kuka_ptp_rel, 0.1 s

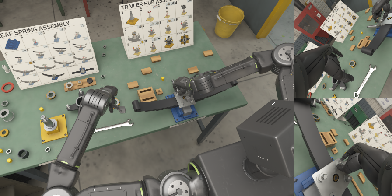R joints 102 26 -115 116 52 -56 81, 483 -2 114, 0 -1 -100, 91 42 0, 5, tips 13 27 104, 13 52 106, 6 37 62, -9 35 55, -18 33 50. L joints 104 85 -93 122 89 -63 14, 452 310 233, 0 0 -100, -90 43 0, 45, tips 13 0 104, 13 -79 106, 6 -37 62, -8 -34 55, -18 -33 50. Torso joints 712. Base. Camera 41 323 988, 45 -17 -88, -30 -95 3

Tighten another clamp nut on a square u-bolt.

R: GRIP(11.9)
R: SET_thumb({thumb_x -0.7, thumb_y -1.7, thumb_z 0.0})
R: SET_index({index_x -0.1, index_y 1.7, index_z 0.0})
L: GRIP(44.8)
